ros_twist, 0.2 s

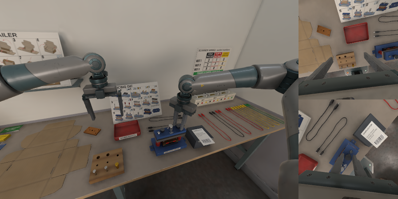R 518 -289 951, 0 0 -100, -87 -49 0, 35. L 586 89 1047, 0 0 -100, 0 -100 0, 128. Base. Camera 144 -23 1376, 84 -20 -50, -24 -97 0

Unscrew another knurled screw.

right_twist: {linear: {x: 0.001, y: -0.002, z: 0.001}, angular: {x: 0.01, y: 0.00, z: -1.49}}
right_gripper: {position: 0.035}
left_twist: {linear: {x: 0.000, y: 0.000, z: 0.000}, angular: {x: 0.00, y: 0.00, z: 0.00}}
left_gripper: {position: 0.128}
cmd_vel: {linear: {x: 0.000, y: 0.000}, angular: {z: 0.00}}
